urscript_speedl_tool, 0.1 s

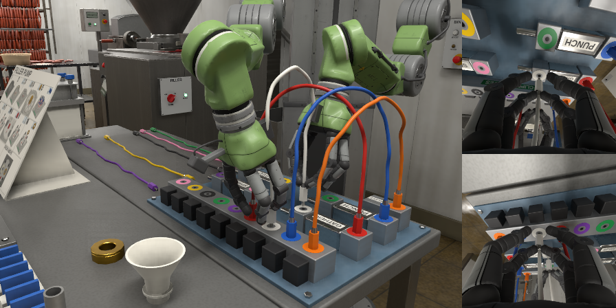R 51 266 595, 28 95 16, -53 1 85, 22, tips 18 -19 147, 18 19 147, -18 10 146, -18 -9 146. L 146 256 688, -23 95 -23, 73 1 -68, 23, tips 18 19 147, 18 -19 147, -18 -10 147, -18 9 146. Base. Camera 355, 0 29 96, 100 0 0

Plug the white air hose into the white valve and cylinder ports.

speedl(in_tool([0.000, 0.000, 0.000, 0.00, 0.00, 0.00]), a=5) # right
rq_move(211) # right
set_thumb([0.000, 0.000, 0.000]) # right
set_index([0.000, 0.000, 0.000]) # right
set_middle([0.000, 0.000, 0.000]) # right
set_ring([0.000, 0.000, 0.000]) # right
speedl(in_tool([0.004, 0.000, 0.010, 0.00, 0.00, 0.00]), a=5) # left
rq_move(208) # left
set_thumb([0.000, 0.000, 0.000]) # left
set_index([0.000, 0.000, 0.000]) # left
set_middle([0.000, 0.000, 0.000]) # left
set_ring([0.000, 0.000, 0.000]) # left
set_base([0.000, 0.000, 0.00])
